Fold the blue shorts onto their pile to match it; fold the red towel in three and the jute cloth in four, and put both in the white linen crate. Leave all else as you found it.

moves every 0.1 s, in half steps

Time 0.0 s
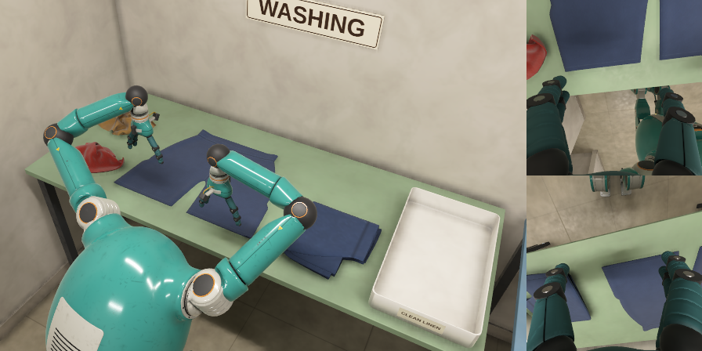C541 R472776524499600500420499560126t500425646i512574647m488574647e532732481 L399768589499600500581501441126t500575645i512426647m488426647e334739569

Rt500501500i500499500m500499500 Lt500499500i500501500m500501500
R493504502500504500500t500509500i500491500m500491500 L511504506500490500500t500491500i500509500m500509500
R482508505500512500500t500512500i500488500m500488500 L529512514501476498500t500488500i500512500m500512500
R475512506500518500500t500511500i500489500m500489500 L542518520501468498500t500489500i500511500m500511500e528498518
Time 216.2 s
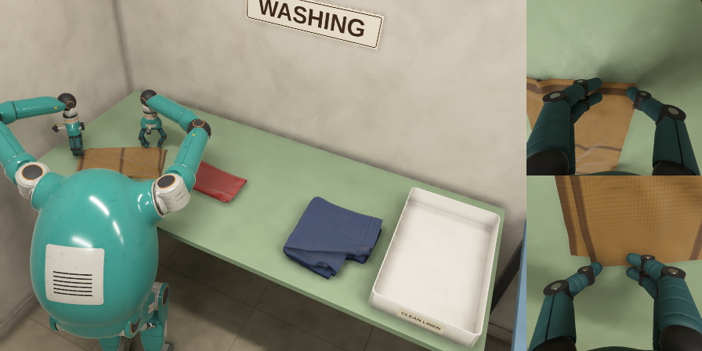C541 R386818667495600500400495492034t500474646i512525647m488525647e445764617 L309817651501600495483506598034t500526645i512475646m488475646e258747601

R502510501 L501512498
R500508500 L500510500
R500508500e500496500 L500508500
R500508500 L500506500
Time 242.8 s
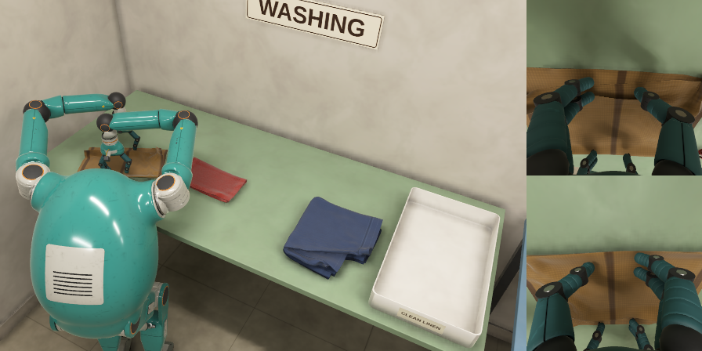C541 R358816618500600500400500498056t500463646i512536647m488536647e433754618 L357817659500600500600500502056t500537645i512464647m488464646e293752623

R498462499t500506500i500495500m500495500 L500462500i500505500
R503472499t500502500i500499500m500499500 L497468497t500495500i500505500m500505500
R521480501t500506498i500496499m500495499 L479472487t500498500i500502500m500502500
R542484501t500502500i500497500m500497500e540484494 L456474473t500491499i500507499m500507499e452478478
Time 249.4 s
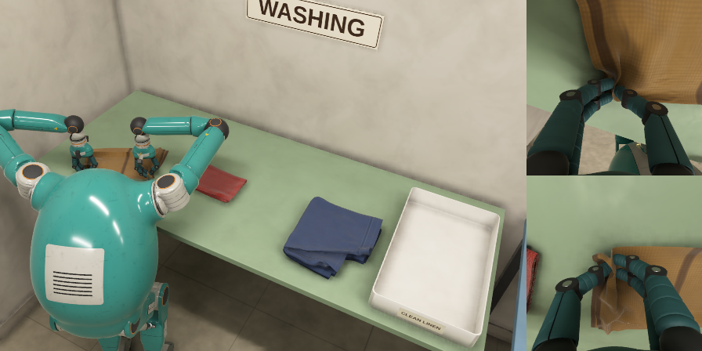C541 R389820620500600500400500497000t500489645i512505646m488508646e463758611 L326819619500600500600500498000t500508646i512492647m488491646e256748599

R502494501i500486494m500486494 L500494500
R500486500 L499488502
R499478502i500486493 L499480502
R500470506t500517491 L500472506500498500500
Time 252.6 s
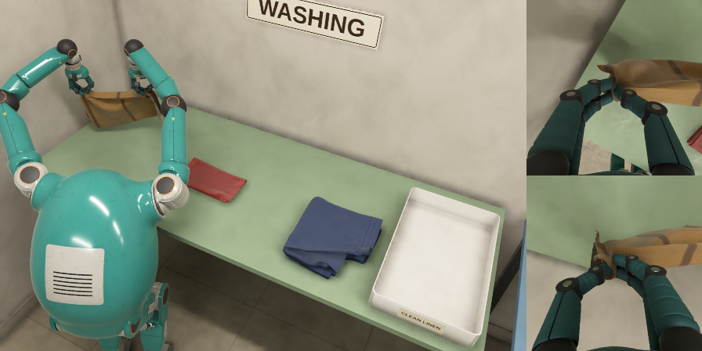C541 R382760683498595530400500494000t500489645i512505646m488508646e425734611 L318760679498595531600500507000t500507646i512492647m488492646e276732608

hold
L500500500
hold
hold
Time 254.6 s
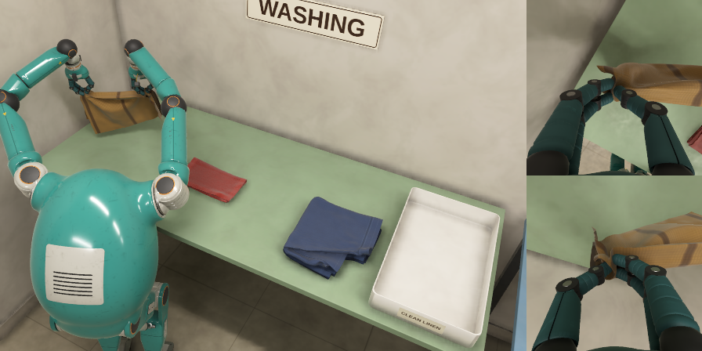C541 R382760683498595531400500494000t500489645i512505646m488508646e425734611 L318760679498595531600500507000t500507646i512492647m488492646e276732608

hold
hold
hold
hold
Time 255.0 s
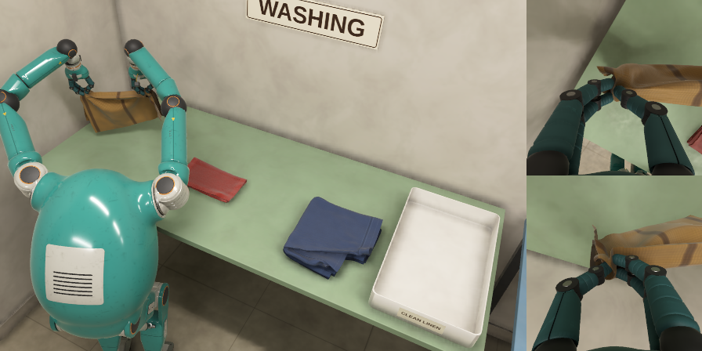C541 R382760683498595531400500494000t500489645i512505646m488508646e425734611 L318760679498595531600500507000t500507646i512492647m488492646e276732608

hold
hold
hold
hold
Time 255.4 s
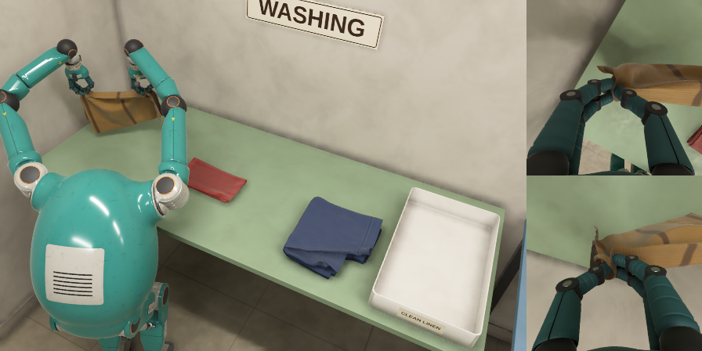C541 R382760683498595531400500494000t500489645i512505646m488508646e425734611 L318760679498595531600500507000t500507646i512492647m488492646e276732608

hold
hold
hold
hold
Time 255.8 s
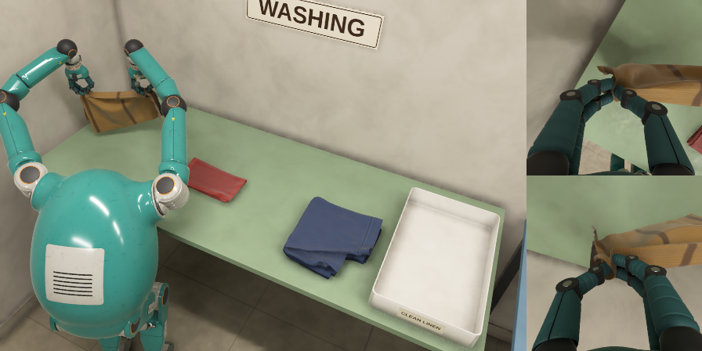C541 R382760683498595531400500494000t500489645i512505646m488508646e425734611 L318760679498595531600500507000t500507646i512492647m488492646e276732608

hold
hold
hold
hold
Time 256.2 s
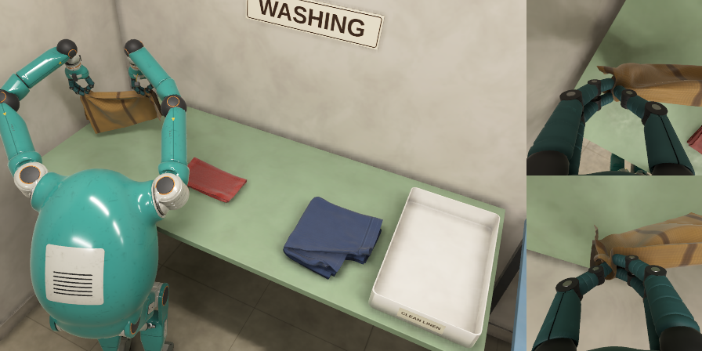C541 R382760683498595531400500494000t500489645i512505646m488508646e425734611 L318760679498595531600500507000t500507646i512492647m488492646e276732608

hold
hold
hold
hold
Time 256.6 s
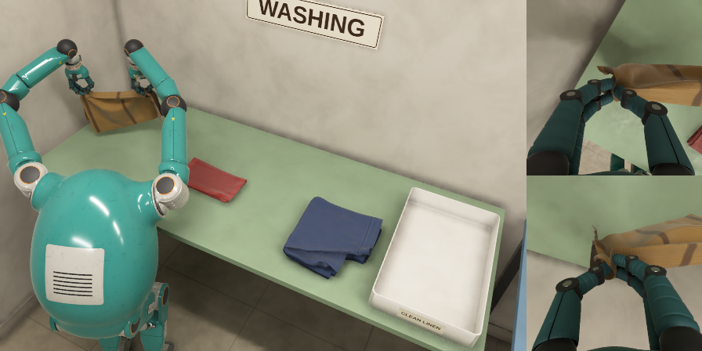C541 R382760683498595531400500494000t500489645i512505646m488508646e425734611 L318760679498595531600500507000t500507646i512492647m488492646e276732608

hold
R502502501 L500502500
R503518505502500501500e516502501 L499518504502500501500
R504534508504500499500 L496534507504500499500
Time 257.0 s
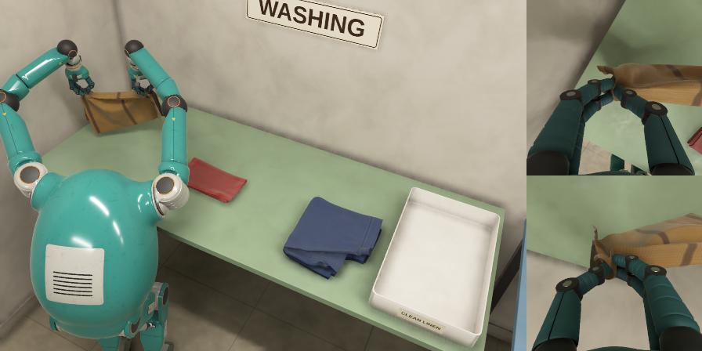C541 R382762684498595531400500494000t500489645i512505646m488508646e426734611 L318762679497595531600501507000t500507646i512492647m488492646e275733608

R503538505504500499500 L496538507504500499500
R502536501504500501500 L497536501
R503532490 L499532489
R504528482498500499500 L500530481
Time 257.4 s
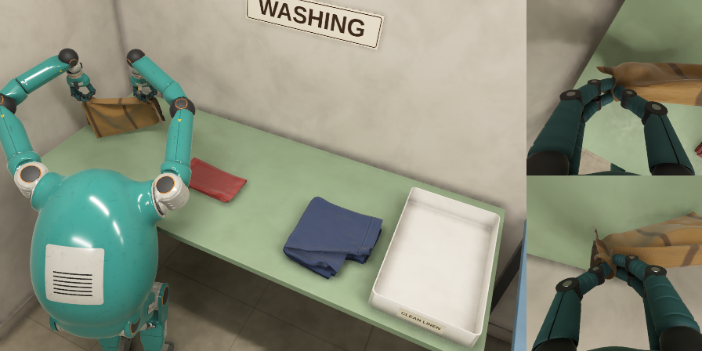C541 R382770684498594534400500494000t500489645i512505646m488508646e433737612 L318770679498594533600500507000t500507646i512492647m488492646e271736607

R502526475496500499500 L500526475498500499500
R502522469494500500500 L499522470496500501500
R504518463494500500500 L501518465494500500500
R505516460492500499500 L503514459492500499500
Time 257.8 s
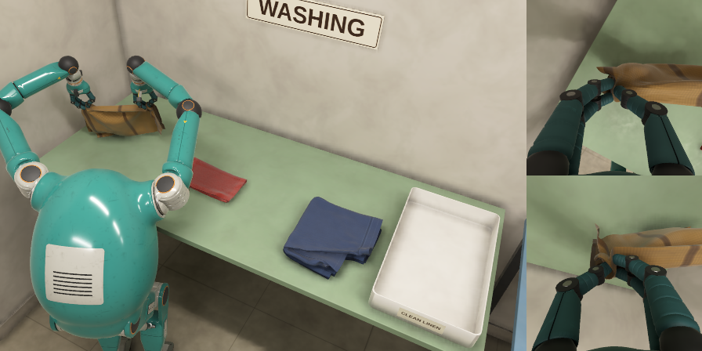C541 R383775677498595530400500494000t500489645i512505646m488508646e439739613 L318775673498595531600500507000t500507646i512492647m488492646e267737605

R503516453492500499500 L502514454490500499500
R504514451492500499500 L501514452492500499500
R503518453492500499500e525500495 L502518450492500499500
R503522453490500499500e523500495 L503520453491500501500
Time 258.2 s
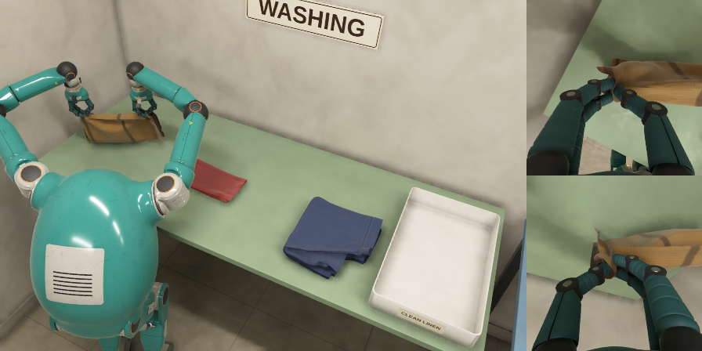C541 R383778667498597525400500494000t500489645i512505646m488508646e445740612 L319778662498597525600500507000t500507646i512492647m488492646e264738602

R505526453490500499500 L502526454489500501500
R504532455490500499500 L502530454490500499500
R502534454490500499500 L500534454490500499500e482502484
R502534454492500499500 L500536454492500499500
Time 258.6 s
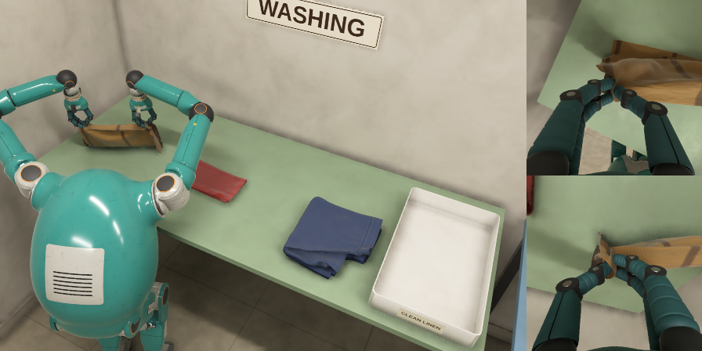C541 R384785656499598518400500494000t500489645i512505646m488508646e450742612 L320785652499598518600500507000t500507646i512492647m488492646e260739600

R504536455492500499500 L502536454492500499500
R504536457490500499500 L504536457492500499500
R503536459490500499500 L500536460492500499500
R502536461492500499500e515512499 L500536460492500499500
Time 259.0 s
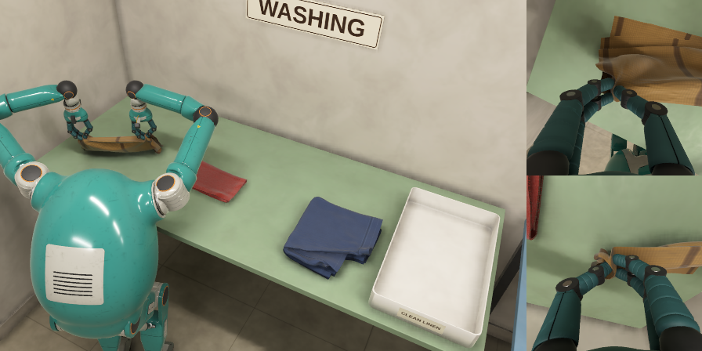C541 R385792648499599513400500494000t500489645i512505646m488508646e453746612 L320792644499599513600500507000t500507646i512492647m488492646e257741597

R502536461492500499500e513508498 L502536461492500499500
R504536461492500499500 L502536461491500501500
R504536463492500499500 L500534462491500501500
R503536465492500499500 L501534465492500499500
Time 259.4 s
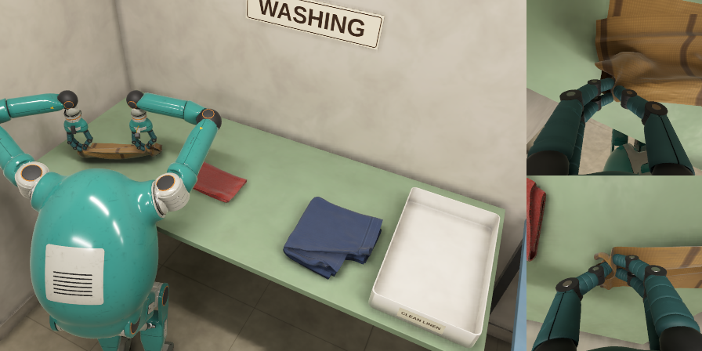C541 R385801638500600506400500494000t500489645i512505646m488508646e456748612 L321801634499600507600501507000t500507646i512492647m488492646e255743596

R502534467494500500500 L500534466492500498500
R502530467496500501500 L500532466
R502530467496500501500 L500530466496500501500
R502530467 L502528469
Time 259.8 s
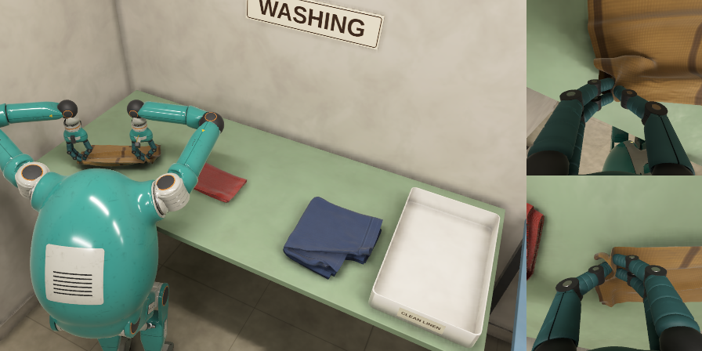C541 R386808630499600502400500494000t500489645i512505646m488508646e459752612 L321808626500600502600500507000t500507646i512492647m488492646e253745595

R502530469498500499500 L501528471497500501500
R503528472496500499500 L501526471498500499500
R502524475 L500524475496500499500
R501522479 L501522479
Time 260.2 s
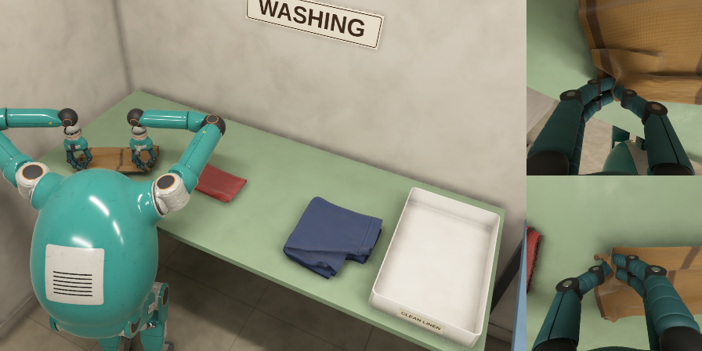C541 R386814624500600501400500494000t500489645i512505646m488508646e460755612 L322814620500600501600500507000t500507646i512492647m488493646e252747594

R501522484498500499500 L499518483
R502518486 L501516485
R502516488 L500516487
R501514490e503500499 L499514489e504500501
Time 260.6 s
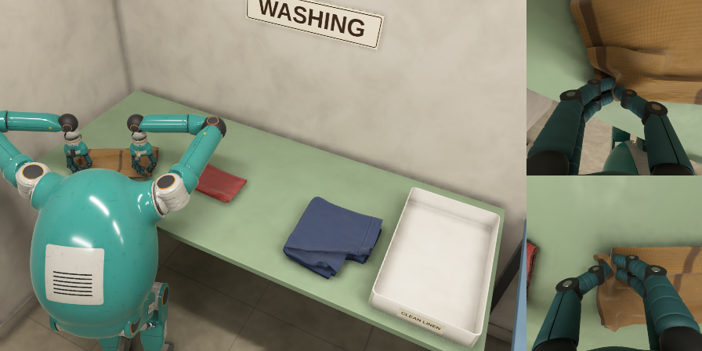C541 R386818621500600500400500494000t500489645i512505646m488508646e460757612 L322817617500600500600500507000t500507646i512492647m488493646e252748594

R501514492 L498512493e501496498
R500510494 L500510494
R501506496
hold
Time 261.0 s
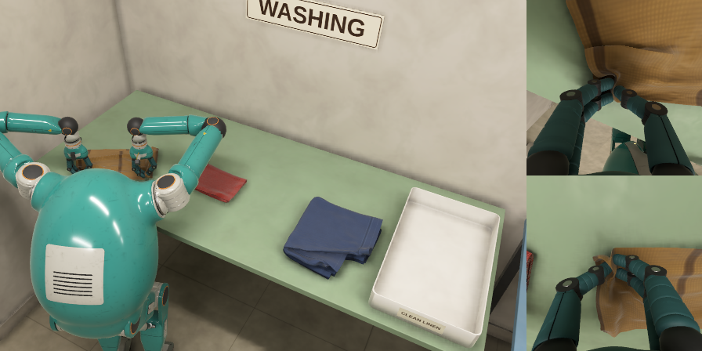C541 R386820619500600500400500494000t500489645i512505646m488508646e460757612 L322819615500600500600500507000t500507646i512492647m488492646e252748594

L500502500
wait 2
R501486503 L499486502
R501468503 L498470506499502502500
R501456504 L499460510
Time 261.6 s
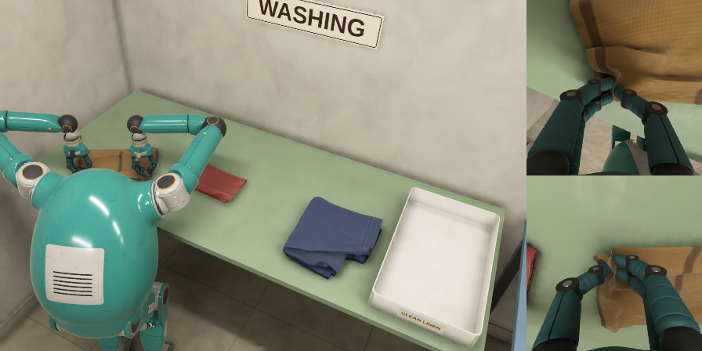C541 R386817620500600500400500494000t500489645i512505646m488508646e460755612 L322816616500600500600500506000t500507646i512492647m488493646e252747594

R499454508500502500500 L499458510500502500500
R501454511 L499454515500502500500
R500450513498502499500 L498452518498504499500
R501444515496504499500 L500446525496506501500
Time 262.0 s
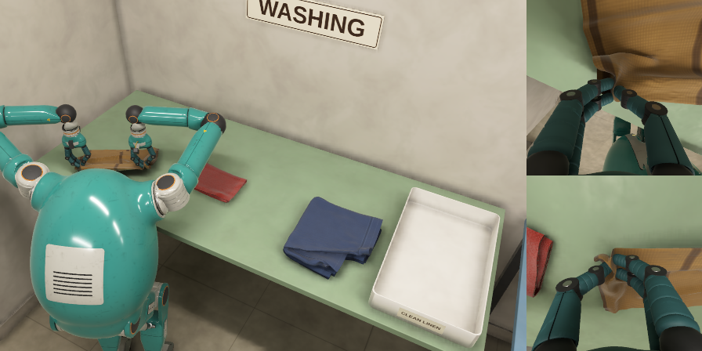C541 R386806622500600499400500496000t500489645i512505646m488508646e460751611 L322806619500600499600500504000t500507646i512492647m488493646e252744593

R502440520494508500500e494468494 L500442532494506500500
R502436526494508500500 L501436540494508500500
R503432530494508500500 L501432549494508500500e527478519
R502432532494508500500 L503432554493508502500
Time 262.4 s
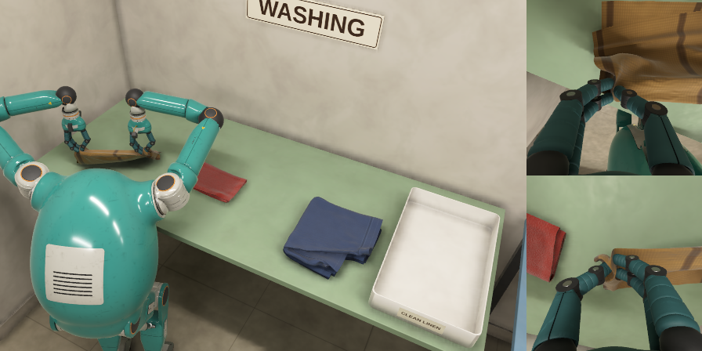C541 R386792627500600494400500502000t500489645i512505646m488508646e458744610 L322792627500600494600500499000t500507646i512492647m488493646e256741596

R503434535494508500500 L505434556493508502500
R503442537494508500500 L504442558496508501500
R505448537494508498500 L505450556496508501500
R505454537498506499500e477468494 L505458554497508501500
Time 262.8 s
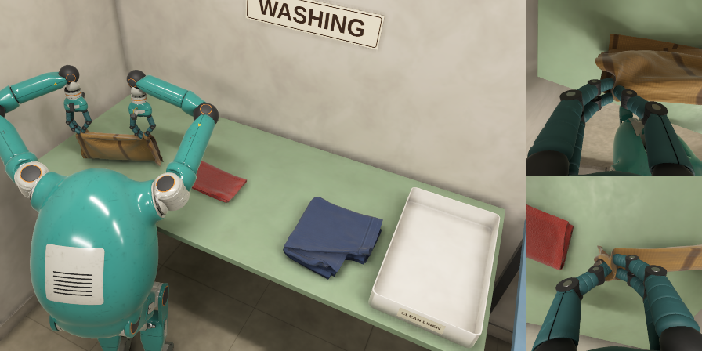C541 R387779635499599489400500508000t500489645i512505646m488508646e453740610 L323779640499599489600500493000t500507646i512492647m488493646e265738603

R506460540500506500500e480462489 L507462555500506500500
R508462540500506500500e477472494 L507462557502504501500
R507464544500504500500e473484499 L508464558502506501500
R508470547501504498500e470484501 L510470560500506500500e553480519
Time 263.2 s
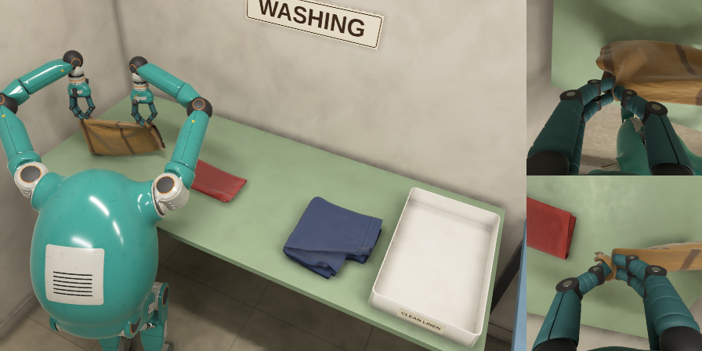C541 R388771644498599489401500512000t500489645i512505646m488508646e447734609 L324771652499599489599500488000t500507646i512492647m488493646e274735609

R510470547503506499500e468476496 L510472560500506500500e558472517
R511472550502506501500e463480496 L512474561502504501500e563480521
R512476552502506501500 L511476563502504501500e568492524
R511480556 L512482567502506501500
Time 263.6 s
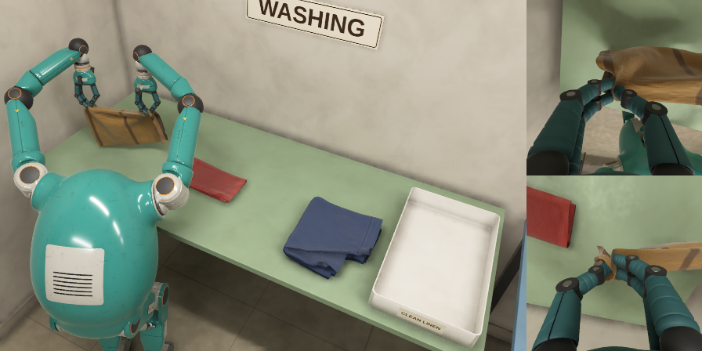C541 R391765655498599489401500516000t500489645i512505646m488508646e439730609 L327765665499599489599499485000t500507646i512492647m488493646e288731614

R510484554500504500500 L511488563502506501500
R506492532 L506494538
R503498511 L502496513
hold
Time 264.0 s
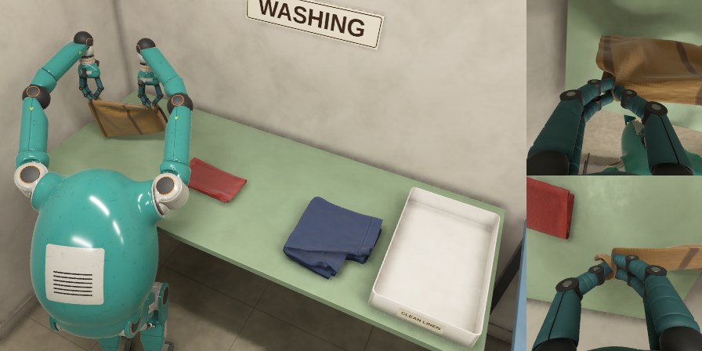C541 R392763662498599489402500518000t500489645i512505646m488508646e431731610 L329763674498599489598500482000t500507646i512492647m488493646e300732617

hold
hold
hold
L500500500
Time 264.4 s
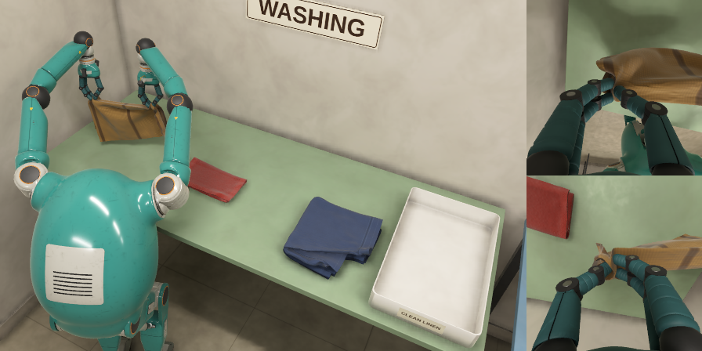C541 R392763662498599489402500518000t500489645i512505646m488508646e431731610 L329763674498599489598500482000t500507646i512492647m488493646e300732617

hold
hold
hold
hold
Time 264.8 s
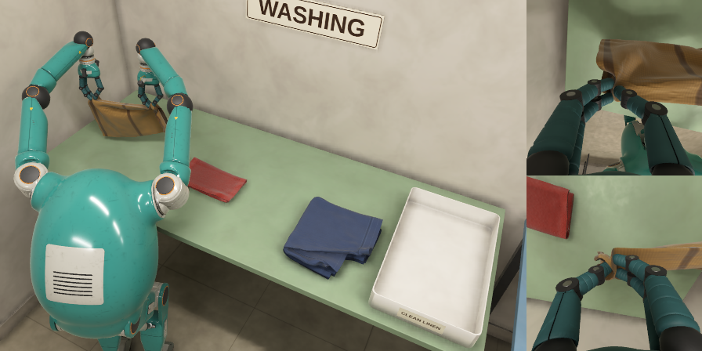C541 R392763662498599489402500518000t500489645i512505646m488508646e431731610 L329763674498599489598500482000t500507646i512492647m488493646e300732617

hold
hold
hold
hold
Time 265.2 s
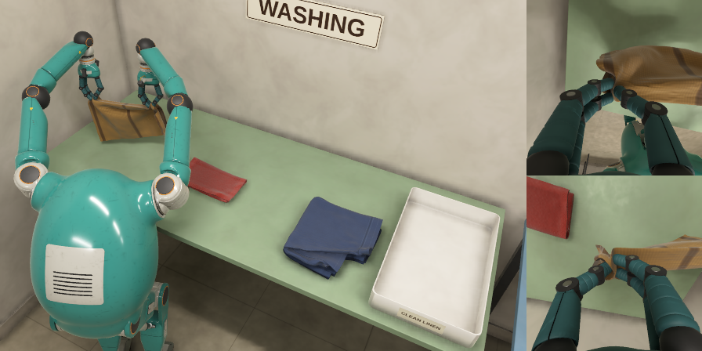C541 R392763662498599489402500518000t500489645i512505646m488508646e431731610 L329763674498599489598500482000t500507646i512492647m488493646e300732617

hold
hold
hold
hold
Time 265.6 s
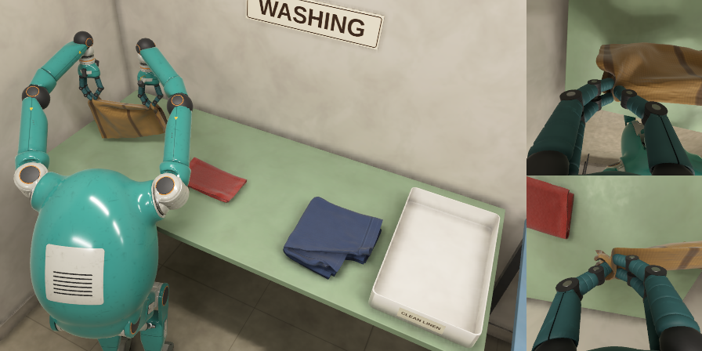C541 R392763662498599489402500518000t500489645i512505646m488508646e431731610 L329763674498599489598500482000t500507646i512492647m488493646e300732617

hold
hold
hold
hold
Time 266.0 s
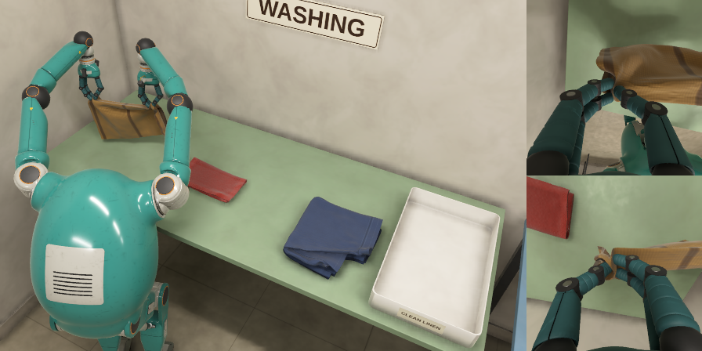C541 R392763662498599489402500518000t500489645i512505646m488508646e431731610 L329763674498599489598500482000t500507646i512492647m488493646e300732617

hold
hold
hold
hold
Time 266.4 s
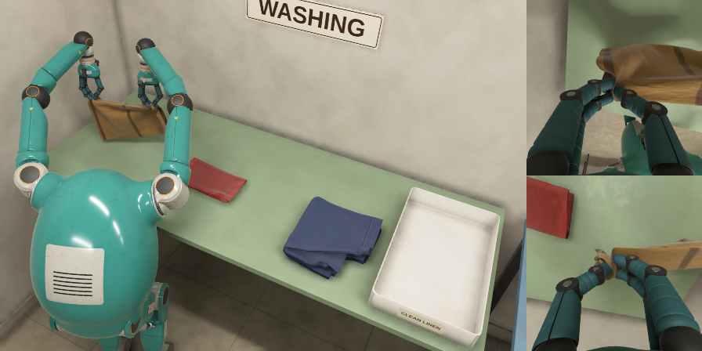C541 R392763662498599489402500518000t500489645i512505646m488508646e431731610 L329763674498599489598500482000t500507646i512492647m488493646e300732617

hold
hold
hold
hold
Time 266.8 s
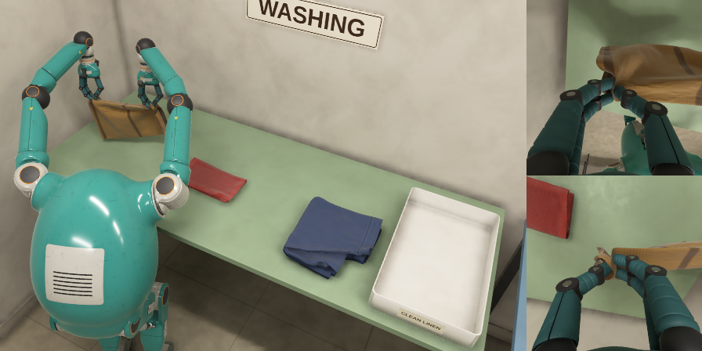C541 R392763662498599489402500518000t500489645i512505646m488508646e431731610 L329763674498599489598500482000t500507646i512492647m488493646e300732617

hold
hold
hold
hold
